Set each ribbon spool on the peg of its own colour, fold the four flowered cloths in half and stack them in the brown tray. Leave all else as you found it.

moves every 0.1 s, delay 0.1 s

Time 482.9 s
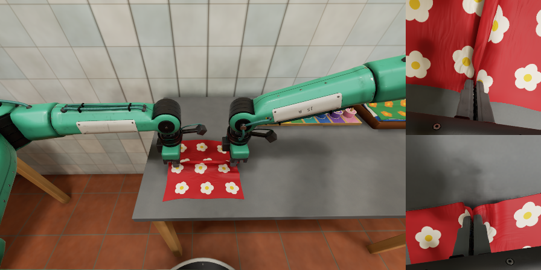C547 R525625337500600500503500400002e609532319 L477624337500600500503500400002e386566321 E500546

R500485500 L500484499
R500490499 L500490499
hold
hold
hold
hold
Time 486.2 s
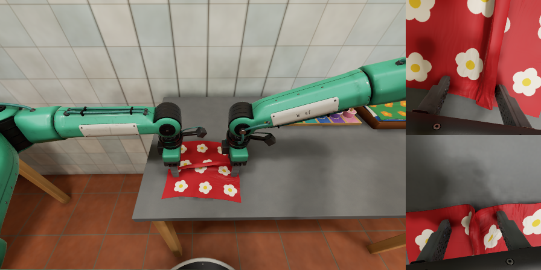C547 R525630337500600500503500400066e608534321 L477629337500600500503500400066e386569321 E500546

R500503499
hold
hold
R500503499500500500511 L500502499500500500511
hold
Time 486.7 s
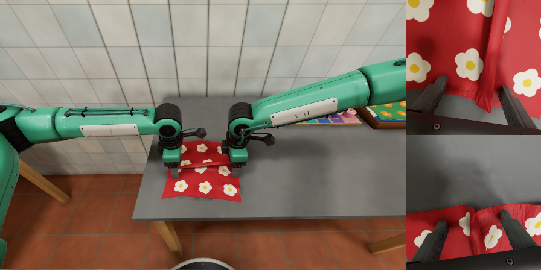C547 R525630337500600500503500400086e608535321 L477629337500600500503500400086e386569321 E500546

R500503498500500500512 L500502499500500500512
hold
R501503498500499500513 L500502499500500500512
hold
R500503499500500500500
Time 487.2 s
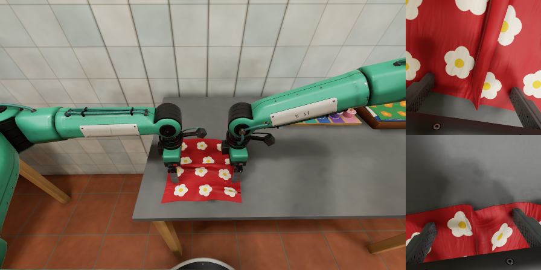C547 R525630337500600500503500400109e608535321 L477629337500600500503500400109e386569321 E500546

hold
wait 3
R500496497 L500495500
R500490496500500500490 L500490500500500500490
R500490496500500500490 L500490500501500500460
R500495496500500500460 L500495500501500500460
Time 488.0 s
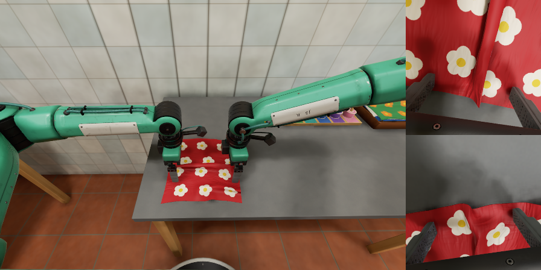C547 R525627336500600500503500400100e608533320 L477627337500600500503500400089e386568321 E500546

R500499497501500500460 L500499500500500500472
R500500499501500500462
R500504499 L500504499
R500507499 L500508499
R500508499 L500508499
